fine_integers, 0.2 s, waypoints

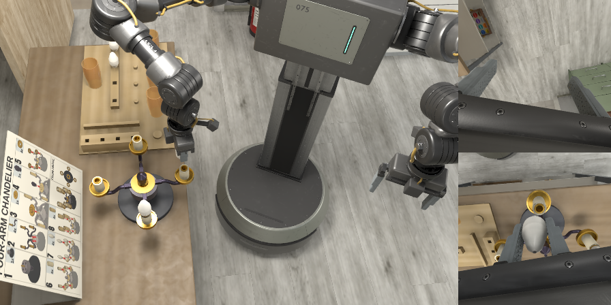R 472 -263 243, 0 0 -100, 81 59 0, 34. L 506 292 444, 0 0 -100, 0 100 0, 110. Base. Camera 1109 33 1369, -52 -13 -85, -34 94 6
47180,-26253,24345,-14302,-27959,65,3356,50629,29161,44387,5,-31412,-2,11000,0,0,0

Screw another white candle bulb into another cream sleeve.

47818,-25389,23150,-13556,-28358,-55,2769,50589,29104,44429,4,-31406,-3,11000,21,-12,1
